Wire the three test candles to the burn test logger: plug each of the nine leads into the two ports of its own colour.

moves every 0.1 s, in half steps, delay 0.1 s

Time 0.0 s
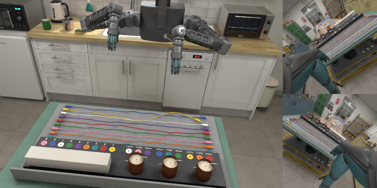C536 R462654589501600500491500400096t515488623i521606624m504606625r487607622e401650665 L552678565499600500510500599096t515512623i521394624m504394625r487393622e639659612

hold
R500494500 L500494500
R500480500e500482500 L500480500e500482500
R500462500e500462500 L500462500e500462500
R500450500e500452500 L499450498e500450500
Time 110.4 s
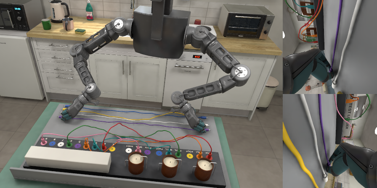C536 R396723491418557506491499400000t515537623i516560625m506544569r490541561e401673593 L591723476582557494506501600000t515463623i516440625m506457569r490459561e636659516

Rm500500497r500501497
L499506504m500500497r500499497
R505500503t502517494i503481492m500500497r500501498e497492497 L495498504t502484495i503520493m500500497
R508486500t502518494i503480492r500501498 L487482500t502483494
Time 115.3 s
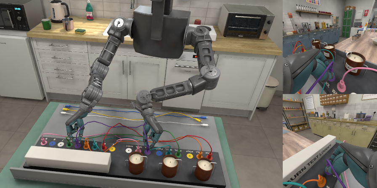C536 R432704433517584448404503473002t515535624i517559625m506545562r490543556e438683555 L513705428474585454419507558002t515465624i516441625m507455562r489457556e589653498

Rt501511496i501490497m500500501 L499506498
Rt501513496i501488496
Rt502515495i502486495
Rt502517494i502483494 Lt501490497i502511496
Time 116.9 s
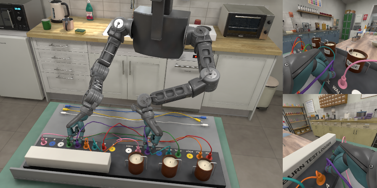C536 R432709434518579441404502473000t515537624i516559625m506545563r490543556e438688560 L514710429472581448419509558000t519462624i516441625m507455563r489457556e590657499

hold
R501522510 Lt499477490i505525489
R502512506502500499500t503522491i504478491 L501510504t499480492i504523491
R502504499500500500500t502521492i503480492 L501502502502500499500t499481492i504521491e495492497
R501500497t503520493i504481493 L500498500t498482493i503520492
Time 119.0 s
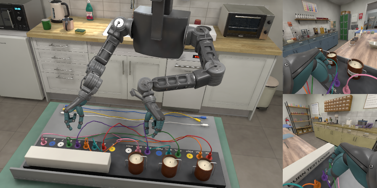C536 R430687439513585449406494465010t515529624i515566625m507543574r490540566e432682558 L515688434480587456424515564010t515471624i515436625m506456574r490460566e593646496

R499460509512490511500 L502460508510508484500
R500486506506496506500 L501484504
hold
hold
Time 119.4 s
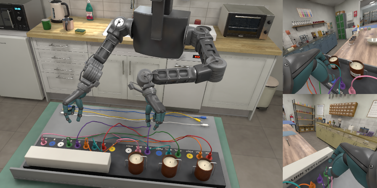C536 R430680441509589455409489459010t515529624i515565625m507543574r490540566e430677555 L516680435487591461429519568010t515471624i515436625m506456574r490460566e593640495

L500500500
R498500501 L503500501
R495502510 L513500507
R488502523 L526502517499500498500
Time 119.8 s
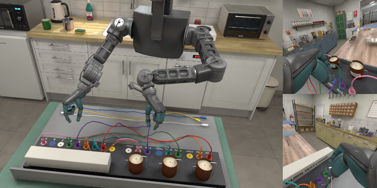C536 R430680441509589455409489459010t515529624i515565625m507543574r490540566e430678555 L517680436487591461429519568010t515471624i515436625m506456574r490460566e593640495

R481506539506496506500 L546504532504502492500
R474506550512490513500 L559506542508506485500
R470506558517486520500 L569506546512510479500e559488509
R468506560520482523500 L569506548515514474500e560482511
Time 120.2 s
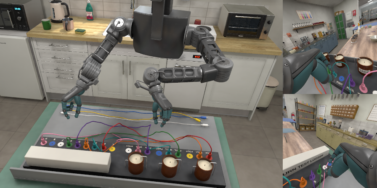C536 R425681450506592460412486455010t515529624i515565625m507543574r490540566e425680561 L527681442492593464433521571010t515471624i515436625m506456574r490460566e601640496

R470506560521482527500 L569504548516514472500e556480512
R470506560523482526500 L567506548516514470500
R470506560523482526500 L567504548516514470500
R468508560523480526500 L569506548516514472500
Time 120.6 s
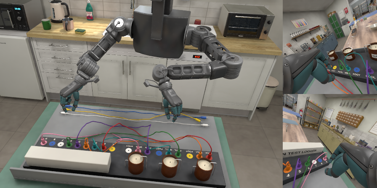C536 R418683462492596474422478442010t515529624i515565625m507543574r490540566e417679569 L541683453508596474445526580010t515471624i515436625m506456574r490460566e612636499

R470510558523480526500 L569506548516514472500
R470512558523482526500e457480549 L569510548516514472500
R472516557523482526500 L567512548516514470500
R472520557521482527500 L567516546516514470500e544490522
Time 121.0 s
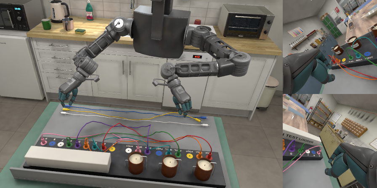C536 R412685475477596487436474428010t515529624i515565625m507543574r490540566e408676579 L556684463524595483459526587010t515471624i515436625m506456574r490460566e623635503

R474528556521480527500 L567520546516514472500e541488523
R473532555523480526500 L567526546516514472500
R474538550523482526500 L564532545514514472500
R476544545523482526500 L561540542514514471500
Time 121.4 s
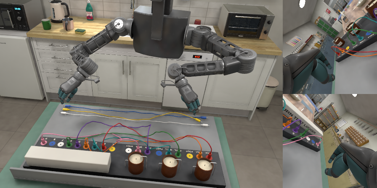C536 R405691486459591497451475416010t515529624i515565625m507543574r490540566e401672590 L571688473542590489474523594010t515471624i515436625m506456574r490460566e632633507

R480554538521482527500 L558548538516514470500
R482560531521482527500 L552558534516514470500
R487564525521480527500 L546566527516514472500
R488564521523480526500 L538572522516514472500e496516499
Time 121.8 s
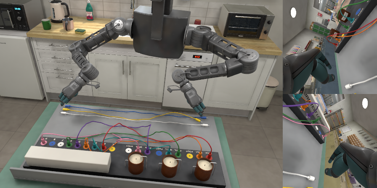C536 R401701494443582503467481408010t515529624i515565625m507543574r490540566e398670598 L583698480559580493488517598010t515471624i515436625m506456574r490460566e638636512

R491558518523482526500 L531566518514514472500
R492550513521482527500 L523556514514514471500
R495540512521482527500 L516546512514514472500
R497532509520482525500 L513536508514512472500
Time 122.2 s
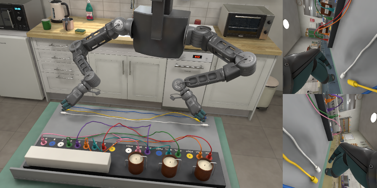C536 R398712498427569506483491402010t515529624i515565625m507543574r490540566e398670601 L589711484573568494500508600010t515471624i515436625m506456574r490460566e636639511

R497522505517486520500 L508524506512510479500
R499514503510490513500 L505516503508508485500
R501508502506494506500 L503510503504504492500
hold
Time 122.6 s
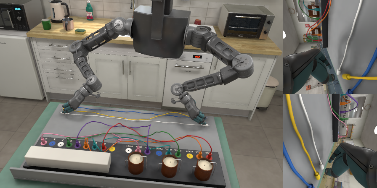C536 R397716499419558506493499400010t515529624i515565625m507543574r490540566e398671601 L591715485582557493508500600010t515471624i515436625m506456574r490460566e633641509

R498502501500500500500
R500500500
hold
hold
R498508501500502500500 L501510496
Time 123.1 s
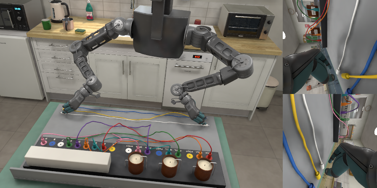C536 R397716499418558506493500400010t515529624i515565625m507543574r490540566e398671601 L591715485582557494508500600010t515471624i515436625m506456574r490460566e633642509

R497518499 L501522491501498502500
R497528499 L502530493e490508495
R500532500t500501500i500499500 L499530498i500501500
R501526502t501505499i501495499e503504495 L500524500t500495499i500505499m500500499r500500499
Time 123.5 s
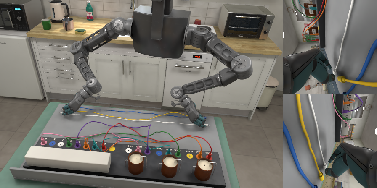C536 R397720499418558506492500400010t515529624i515565625m507543574r490540566e399672601 L592720484582558495507500600010t515471624i515436625m506456574r490460566e632643508

R500518500t500503500i500497500 L500518500t500497500i500502500m500501500r499500500
R497508499500502500500t501506499i501495499 L500510500t501494499i501505499m500500499r500500499
Rt502511497i502490497m500500497r500500497 Lt501489497i501510497m500500497r500500497
R499506504502500499500t502516495i502486496 Li502510497m500500497
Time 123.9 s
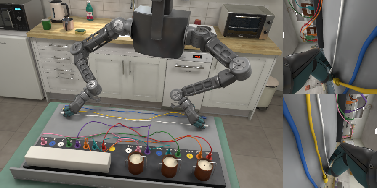C536 R397723498418557507491499400004t514533624i516560625m507543574r490540566e399673600 L592723484582558495506500600004t515467624i516439625m506457573r490460565e630644508

Ri502487496m500500497r500500497 Lt501490497i502512496m500500497r500500497
Ri502486495m500500497r500500497 Lt501489497i502514495m500500497r500500497
R499506504t501513496m500500497r500500497 Lt502488496m500500497
Ri502485495m500500497r500500497 Li503515495m500500497r500500497
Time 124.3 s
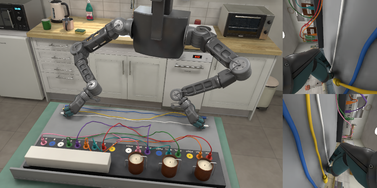C536 R397723498418557506492499400000t515536623i516560625m507543570r490540562e399673600 L592723484582558495506500600001t515464623i516440625m506456569r490460561e630644508

Rm500500497r500501497 Lt502488496m500500497r500499497
Lm500500497
Rm500500497r500501498 Lm500500497r500499498
R499504504t502516494i503482493m500500497r500501498 L497502503t501485495i503519493m500500497r500499498
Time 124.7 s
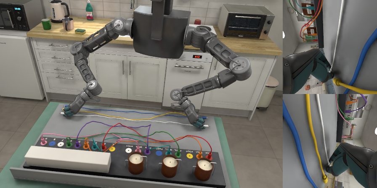C536 R397723498418557506492499400000t515536623i516559625m507543566r490541558e399673600 L592722484582557494506500600001t515464623i516440625m506456566r490459558e630644508

R503494501t503518493i504480491 L489488499t501483494i503521492m500499498
R505478496501502497500t502519493i504479491m500501498r500501499 L477468495501500502500t502482493i504521491m500499498r500499499
R507450483496504493500t502516494i503482493r500501499 L462438485498496507500t502483494i503517493r500499499e493472490
R508428472490510488500t501510497i500489496 L449414476494492514500t501490497i500510496e484452484
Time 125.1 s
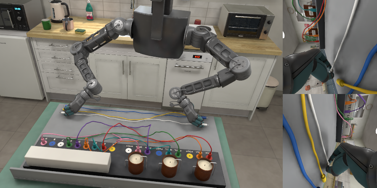C536 R398720498419558507491500400000t515536624i517559625m507544563r490542556e399673600 L589719483581558495506500600000t514464623i521442625m506455563r490458556e630644507

R508418466484514482500t501508498i500492497m500501499 L440400470490488522500t504492498i495508497e478436482
R510418465480518477500 L438402469487484527500t505492498i499508497e476438482
R512422458480520475500 L432414463486484529500e468450485
R512428450480520475500t502509497 L424428457486484529500e454450481
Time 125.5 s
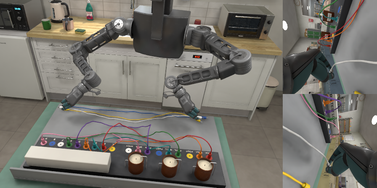C536 R400704491428569508480490402002t514535624i516559625m507545562r490543556e399671595 L576700477571570497497508600002t515466624i516442625m506455562r490457556e626633504

R513434441478518476500 L418438452486484529500e439434479
R514442437478518476500 L413446450486484528500e429428480
R515452433478520476500 L412456448486484529500e426434485
R516456430478520476500 L412462448486484529500t501488497i502510497e431458488
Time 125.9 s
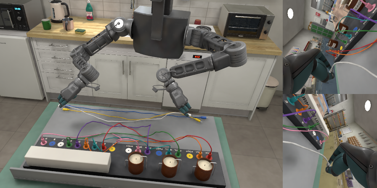C536 R403692479443582505465481408002t515535624i516559624m507545562r490543556e403673584 L559688468556583497483515597002t516466624i516442625m506455562r490457556e615620500

R516464430478518476500 L412468448486484529500t501486496i502512496e442484489
R514468431478518476500 L412472448486484529500t501484495i502514495e444504488
R513472429478518476500 L412476448486484529500t501483493i503517493e445508490
R513474429477518474500 L414480447486484529500t502481492i504520492e441510491
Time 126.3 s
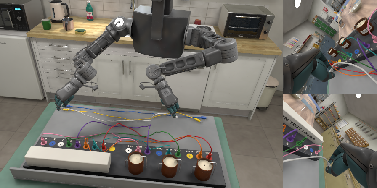C536 R407685465459591499449476418002t515535624i516559624m507545562r490543556e411673571 L540682457538592494468519593001t516464624i516441625m506455562r490457556e601615497

R513478429478518476500 L412482448484486530500t502480492i504521491e441512493
R511480429478520476500t501510497i501490497 L412484448484486530500e437516494
R514486431478520476500t501509498i501492498 L412490448484484530500e434518497
R513488433478518476500t502511497i502489497 L415490449486484529500e431516501
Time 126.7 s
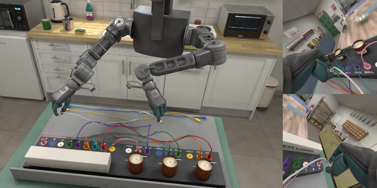C536 R411681450475596489434475429002t515535624i516559625m507545562r490543556e420671559 L522679446520597488454520586000t513463623i522442625m506455562r490457556e589618496

R513494433478518476500t502513496i502487496 L413494450486486529500t508481493e430522503
R511502434478518476500t502516495i503485494 L413498450484486530500e428532506
R509520443478518476500t502518494i503483493 L414506452484484530500
R503538457478518476500t503520493i504481492 L417514455484484530500t509480492
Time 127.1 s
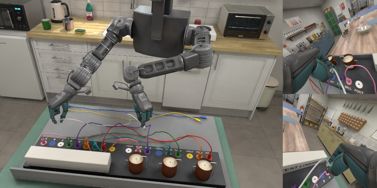C536 R414680435490597477421478442002t515535624i516558625m507545562r490543556e428668549 L503678435501598480441517579000t513463623i522443625m506455562r490457556e574622497

R496556480478520476500t503521492i503480492 L432538463484484530500
R490566501478520476500t503519493i501482493 L452562475484484530500
R490564514477518474500t504511496i498489495 L481578491486484529500t510480492i498521490
R488554516477518474500t505508498i499492497 L500576506484486530500e525538492
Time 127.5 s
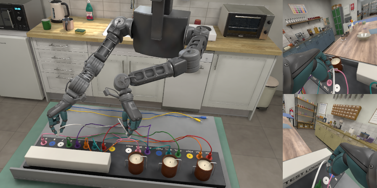C536 R414691432503593463411486457001t513536624i517558625m507545562r490543556e433671549 L490686428484594470429510569000t513463623i522443625m506455562r490457556e561631500

R488540516478518476500 L512564511484484530500t503486495i498514494
R490532516480518477500 L512550513486486528500t498491497i502509497
R490524514484514482500t501509497 L509538510490488522500
R492516509490510487500 L506526506492492515500
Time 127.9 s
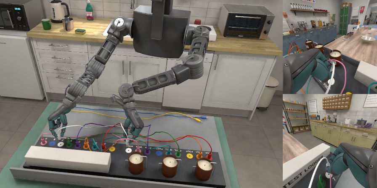C536 R412699434513585449405497470002t516535624i516559625m507545562r490543556e432680556 L491698429470586458421502561002t518465624i516442625m506455562r490457556e567638498

R497506503494506494500 L503512503496496508500t499490497
R500504500t500511497 L501506502499498503500
R500502500500500500500
hold
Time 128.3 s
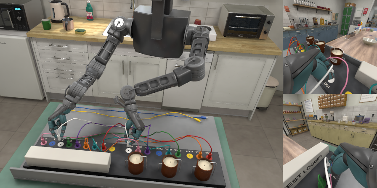C536 R411701435515582445404500474002t516535624i516559625m507545562r490543556e433682558 L491701430467583455419499558002t515466624i517442625m506455562r490457556e569641498

hold
hold
R500510500 L502510499506500498500
R500518500503500501500 L501518497510500497500
R502522499 L500522500
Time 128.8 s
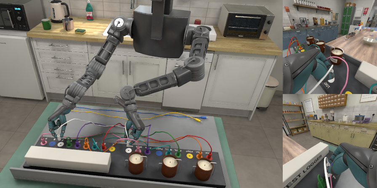C536 R411701435515582445404500473002t515535624i516559625m507545562r490543556e433682558 L491701430467584456419499558002t515466624i517442625m506455562r490457556e569641498

R501518497 L500518500
R500516500 L500516500
R501512502 L500512500
R500506500
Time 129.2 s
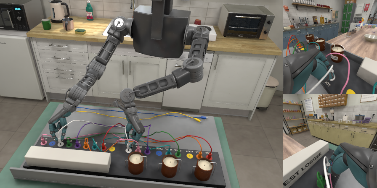C536 R411705435515583446404500473002t515535624i516559625m507545562r490543556e433683558 L491705430468585459419498558002t515466624i517442625m506455562r490457556e567643499

L500502500
R500502500
hold
hold
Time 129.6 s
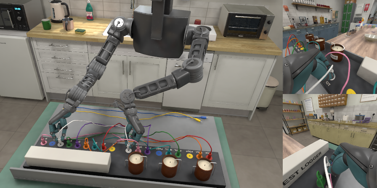C536 R411706435515583446404500473002t515535624i516559625m507545562r490543556e434683558 L491706430468585459419498558002t515465624i517442625m506455562r490457556e567644499

hold
hold
R501506502498500501500t501512496i502489496e493504504 L501506502t501488497i501511497
R501512504 L501512504501500502500
R502518506498500501500 L502518506i501511496e502502499
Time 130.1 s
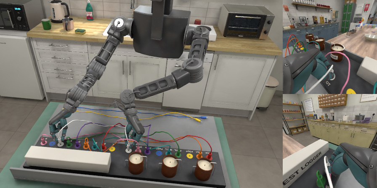C536 R411706435514582445404499473002t516535624i516559625m507545562r490543556e433683559 L491706430468585459419498558002t515465624i516442625m506455562r490457556e567644499

R501520504t501515495i502486495 L502520506499500503500t501485495i502515495
R502524506498500501500t501517494i503484494 L502520506496500501500t502482493i503518493
R502522508496500499500t501520493i503481493 L503522510496500501500t502479492i504520492
R504528511496500499500t501522491i503479491 L504526511496500501500t502477491i504522490
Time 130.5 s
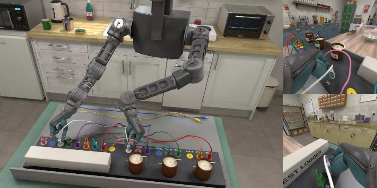C536 R411708435514581443404498473001t517536624i517559625m507545562r490543556e433685560 L491708430466584457419498558001t516465624i516442625m506455562r490457556e568644498

R504530511498500501500t501524490i503476490 L504528513t502475490i503525489
R505524509498500501500t501525489i504475489 L501522510t503475489i500526487
R505512503t502520491i504480490 L497514505500502500500t504479491i502524489
Rt502514494i503482492m500500501 Lt504486494i502519491
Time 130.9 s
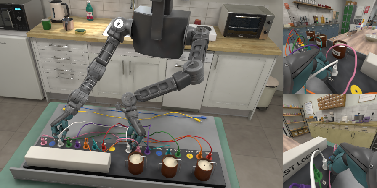C536 R411712437514580441403497474000t516545621i517554624m507545562r490543556e433687563 L493712432466583455418498558000t513454621i518447624m506455562r490457556e569646499

Rt502515493i503481491 L494500500t505486494
Rt499497503i498506502m499498512r500497510 Lt503504503i499495501m500501512r500503511
Lt502504503i498495501
Lt502503503
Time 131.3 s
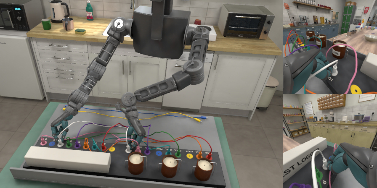C536 R411712437514580441404497474000t515544623i516556625m507543568r490540561e433688563 L492712432466583455419498558000t513455622i517445625m506457568r490460561e569646499

Rt500501501 Lt501500502i499498501
Rt500502501 Lt501499501
R500500500 L500500500t501498501
Rt500502501 Lt501498500i501503499
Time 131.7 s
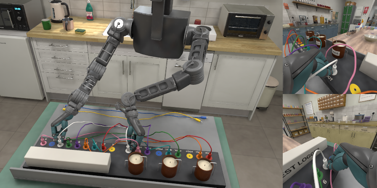C536 R411712437514579441404497474000t515546624i516560626m506543574r490540566e433688563 L492712432466583455419498559000t514454624i516441626m506456574r490460566e569646499

Rt501507497i502489497m500500499r500501499 Lt501491496i502514495m500500498r500499498
Rt502518492i504477492m500500497r500500497 Lt503481490i504523490m500500497r500500497
Rt503526487i505471487m500500497 Lt504476487i505527488m500500497
Rt503525489i505475489m500500497r500500497 Lt503478489i504524489m500500497r500500497
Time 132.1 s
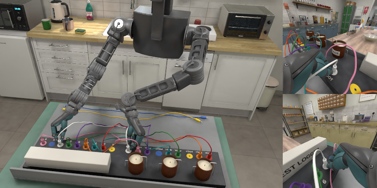C536 R411712437514580441404498474000t515547624i516556625m506543572r490540564e433688563 L492712432466583455419498559000t515453623i517444625m506456572r490460564e569646499

Rt503524489m500500498 Lt503483492i503520491
R502500499t502513494i503484493m500500499r500501500 Lt502492496i502513495m500500499r500500499
Rt501495499i501497498m500500502r500500503 Lt501507500i499501499m500500502r500500502
Rt500484500i499506500r500500504 Lt501515501i499493500r500500504
Rt500484500i498507500m500500504 Lt501515501m500500502
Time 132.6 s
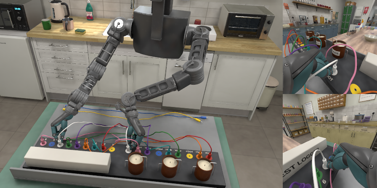C536 R411712437514580441404498474000t515546624i517556625m506544570r490541563e433688563 L492712432466583455419498559000t514455623i516444625m506456570r490460562e569646499

R502500499i498507501m500500502 Lt500511501i499493501m500500502
Rt499492501
Rt499495501i499503501 Lm500500502
R500496500i500502500 L500496500
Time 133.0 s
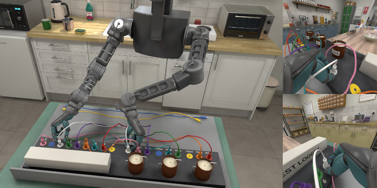C536 R411712437514580441404498474006t515531624i515562625m506544574r490540566e433688563 L492712432466583455419498559008t515469624i515437625m507456573r490460566e569646499

R500482500 L502484499
R499470498 L501472497
R495476491506500498500t500501500 L499478490497498499500
R495490485510500497500t501502500 L496490487495498497500
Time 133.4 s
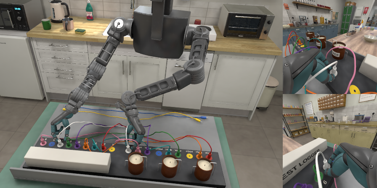C536 R412708437514579441404498473011t515528625i515563625m506544574r490540566e432687563 L492709432466583455419498559009t515470624i515437626m507456574r490460566e569645498

Ri499500500 L496500489
Rt500502500
hold
hold
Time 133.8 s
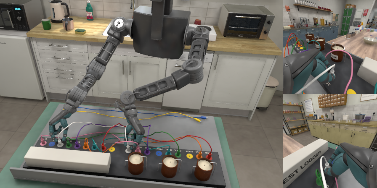C536 R411707435515582444404500473009t515530625i515564625m506544574r490540566e433684559 L492708430467582453419500558009t515470624i515437626m507456574r490460566e568645499

hold
L500500500
hold
R499498498 L498498501
R500488492 L495490497
R500480487t500506500i501495500 L494484495t500495500i501506500
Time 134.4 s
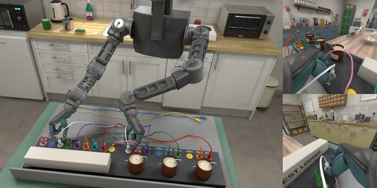C536 R411707435515582444404500473008t515531625i515563625m506544574r490540566e433684559 L491708430467582453419500558009t515470624i515437626m507456574r490460566e568645499

R501484491 L494486495
Rt500506500i501495500 Lt500495500i501506500
Rt500506500i500495500 Lt500496500i500506500
R500500500t500506499i500495500 Lt500496500i500501500
